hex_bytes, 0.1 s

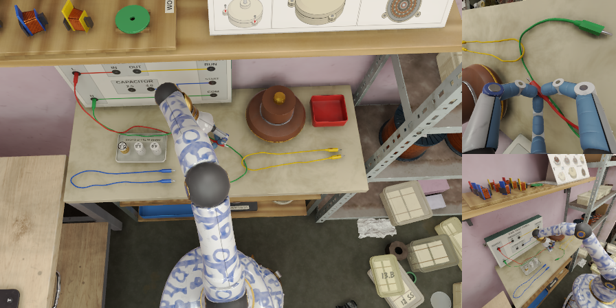R -44 1089 462, 51 84 -18, -79 54 28, 9, tips 0 -11 131, 12 5 132, -12 5 132. Base. Camera 1129, 0 93 36, 100 1 0

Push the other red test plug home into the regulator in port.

7D780B6DE800800800FFF8008008008007F37F480E7FF7F4800800800
